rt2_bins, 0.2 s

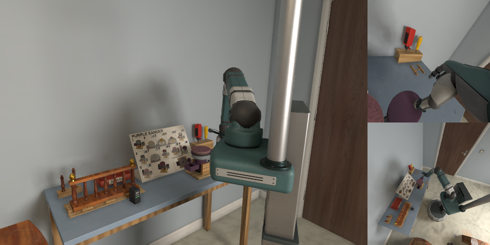R 298 -620 149, 30 -14 -94, 0 -99 15, 46, tips 18 7 125, 15 93 125, 7 43 74. Base. Camera -46 893 684, 35 -91 -23, -93 -37 0

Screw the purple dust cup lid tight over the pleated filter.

0 133 140 128 127 129 132 126 127 127 128 128 128 128 128 128 128 128 128 128
